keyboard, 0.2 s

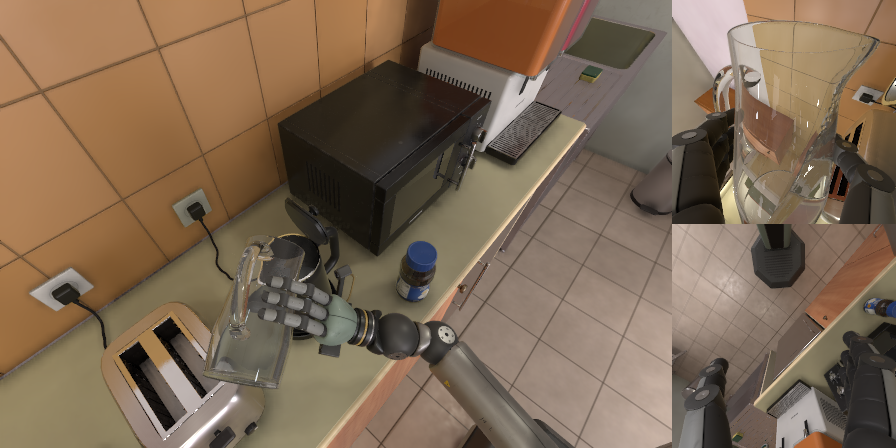R 612 256 375, 0 100 0, -100 0 1, 126, tips 0 -75 145, 23 74 147, 0 74 147, -23 74 147. L -120 479 229, -90 -43 5, -41 87 27, 99, tips 0 59 145, 23 -56 148, 0 -58 148, -23 -60 148. Camera 1675, -2 78 63, 100 2 0

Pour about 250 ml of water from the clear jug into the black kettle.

L> w1 k1 x15
